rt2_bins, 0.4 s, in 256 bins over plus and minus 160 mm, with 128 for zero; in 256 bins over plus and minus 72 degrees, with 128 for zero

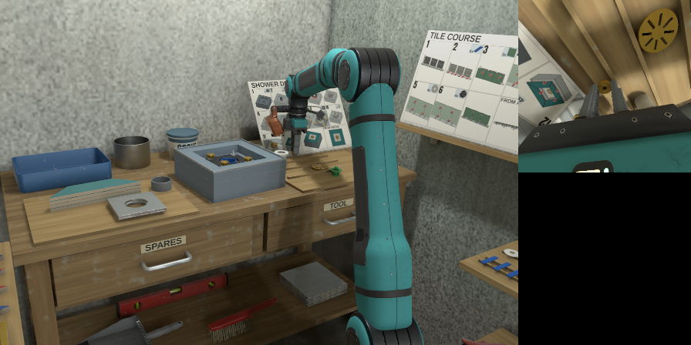R 781 -273 50, 0 0 -100, -94 34 0, 22. Camera -466 682 517, 79 -51 -34, -53 -85 3

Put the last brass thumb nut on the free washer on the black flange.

0 126 156 172 128 128 149 225
